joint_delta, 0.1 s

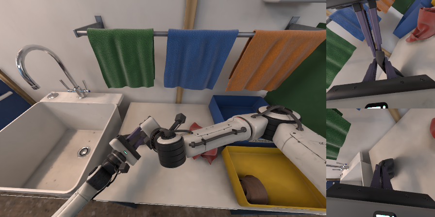R joints 71 16 -95 124 20 -87 153, 441 62 948, 70 31 -64, -39 -59 -71, 6. L joints -15 28 -25 117 157 0 174, 464 77 918, 83 -55 0, -38 -57 -73, 26. Torso joints 386. Base. Head 0 45. Camera 151 0 1358, 71 0 -71, 0 -100 0

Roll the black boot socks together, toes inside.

R500500500500500500500501 L500500500500500500500495 B500500500 E501500
